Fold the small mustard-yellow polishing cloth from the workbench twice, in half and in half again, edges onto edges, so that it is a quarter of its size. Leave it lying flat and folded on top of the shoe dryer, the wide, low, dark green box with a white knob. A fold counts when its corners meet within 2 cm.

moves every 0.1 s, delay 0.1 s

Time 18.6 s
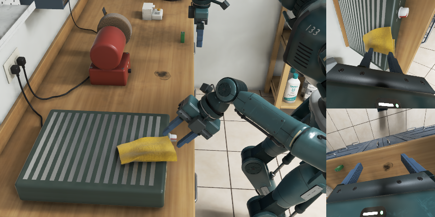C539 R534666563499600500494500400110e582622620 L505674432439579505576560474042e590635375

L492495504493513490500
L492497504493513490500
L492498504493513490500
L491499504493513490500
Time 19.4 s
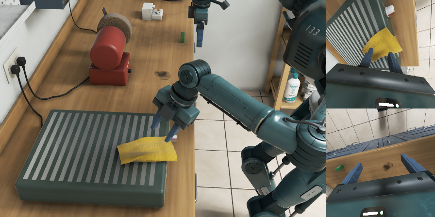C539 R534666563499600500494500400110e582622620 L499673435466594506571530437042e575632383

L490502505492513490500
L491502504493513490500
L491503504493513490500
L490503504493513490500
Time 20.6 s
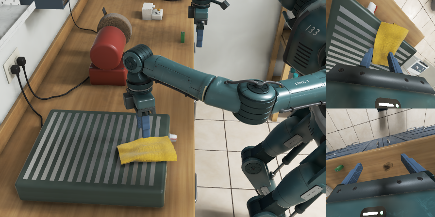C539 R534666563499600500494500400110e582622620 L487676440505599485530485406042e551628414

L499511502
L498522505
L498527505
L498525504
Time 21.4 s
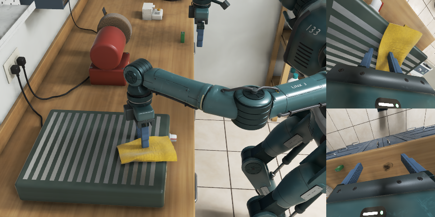C539 R534665563499600500494500400110e582622620 L486687443504599486530485406042e550633415

hold
L500508500499500499500
hold
hold
L501505500
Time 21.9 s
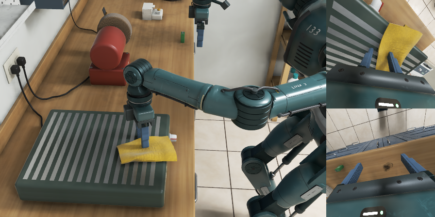C539 R534666563499600500494500400110e582622620 L486687443504599486530485406042e550633415

L501501500499500499485
hold
hold
L500500500
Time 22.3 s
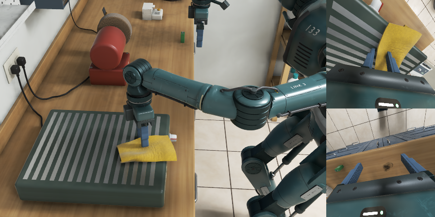C539 R534666563499600500494500400110e582622620 L487687442505599485530484406028e550633415

L499500501501500500500
L500500501507500502500
L500499501513500504500
L500499500516500505500
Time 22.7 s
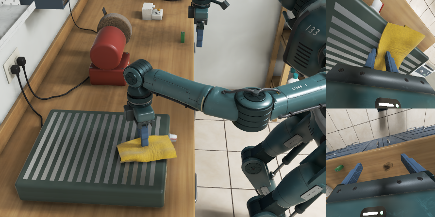C539 R534666563499600500494500400110e582622620 L486687443503600491531491405027e551633414

L500499500517500505496
L500499499517500505500
L501500498516500505492
L501500498516500506500
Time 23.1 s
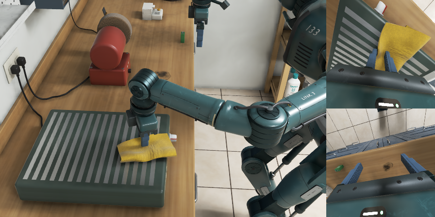C539 R534666563499600500494500400110e582622620 L487686442494598518530519407018e558637402

L500500498515500505492
L501502497
L501503497500500500495
L501503496495500498495
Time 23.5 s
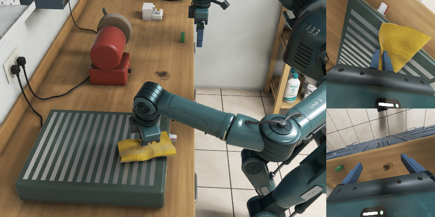C539 R534666563499600500494500400110e582622620 L487686441490595530529532410003e562639397

L501502495494500498500
hold
L501500497498500499500
L501493496498502499500
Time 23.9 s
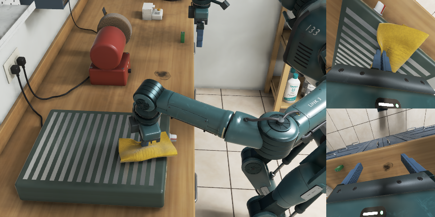C539 R534666563499600500494500400110e582622620 L487686440491596525529527408003e561638398

L501484494497504499500
L501479493497506499500
L502478491496506499500
L502481484494507499500
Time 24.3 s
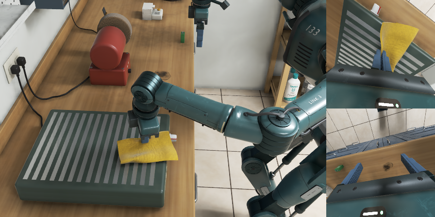C539 R534666563499600500494500400110e582622620 L488680437495597522524522405003e560636398

L502484478492508498500
L503486474491508498500
L503488473491508499500
L503492473491507499500
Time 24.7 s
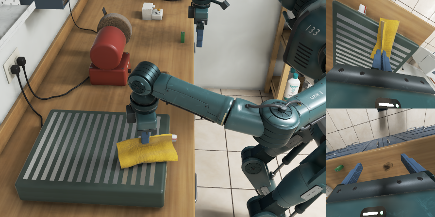C539 R534666563499600500494500400110e582622620 L489673428498599511513511401003e560631399

L503497478490506499500
L501501492487504499500
L500504505484502499500
L499505513483501499500
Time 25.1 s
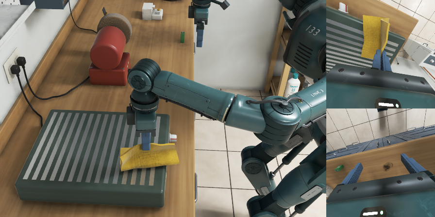C539 R534666563499600500494500400110e582622620 L490672421500600494505494400003e560628399

L499506514484500499500
L499504509490500500500
L500502503496500500500
hold
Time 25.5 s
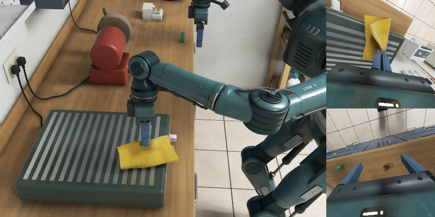C539 R534666563499600500494500400110e582622620 L489674426501597476505476403003e556627405

L500500500
hold
hold
hold
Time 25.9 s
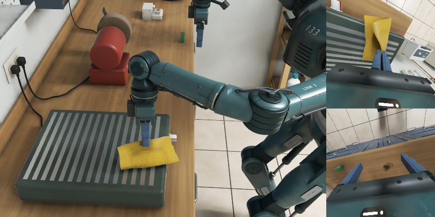C539 R534666563499600500494500400110e582622620 L489674426501597476505476403003e555627405

hold
hold
hold
hold
L503505501497506500500
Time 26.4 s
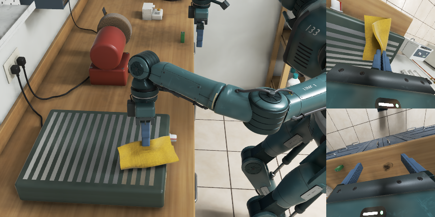C539 R534666563499600500494500400110e582622620 L489674426501597476505476403003e555627405

L506509502494511500500
L505512504492510500500
L503512506492507500500
L501513509493505500500
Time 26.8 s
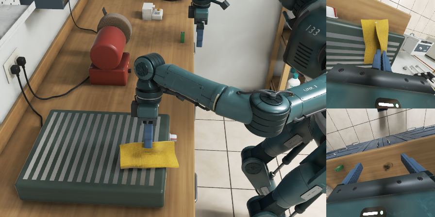C539 R534666563499600500494500400110e582622620 L491677427498595469494469405003e556628404

L501512509494503501500
L501507506
L500502502
hold
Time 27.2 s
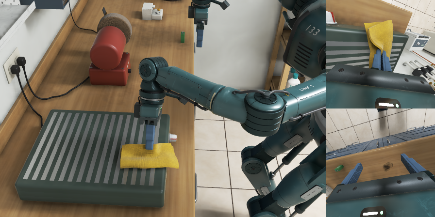C539 R534666563499600500494500400110e582622620 L492681430495592461489461409003e555630407

hold
hold
L498505504498499500500
L496509507496497500517
